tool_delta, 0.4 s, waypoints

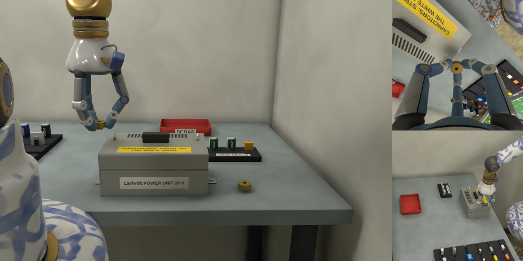R -179 151 605, 1 100 1, -98 1 -18, 19, tips 0 -19 147, 14 8 146, -15 8 146. Base. Camera 274, 0 26 96, 100 -2 0

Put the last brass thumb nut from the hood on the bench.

R519546535499501595484t500516492i487488491m513489493 B500500500
